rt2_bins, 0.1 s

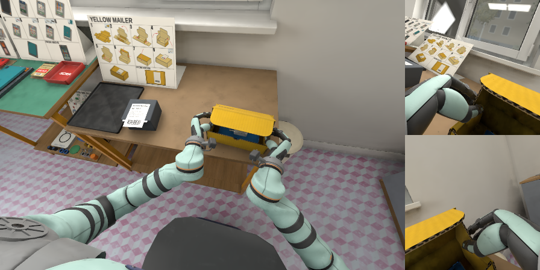R 503 -105 802, 86 37 -35, 44 -88 17, 1, tips 13 34 104, 20 50 106, 2 45 105. L 524 93 802, 77 -53 -35, -61 -78 -17, 2, tips 15 -34 103, 19 -50 106, 5 -47 108. Base. Head 14 45. Camera 196 20 1243, 49 17 -85, 24 -97 -6

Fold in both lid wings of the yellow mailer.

0 128 128 128 128 128 128 255 129 122 130 129 135 130 127 132 131 128 128 128 128 128 128 255 128 128 128 128 128 128 128 128 128 128 128 128 128 128
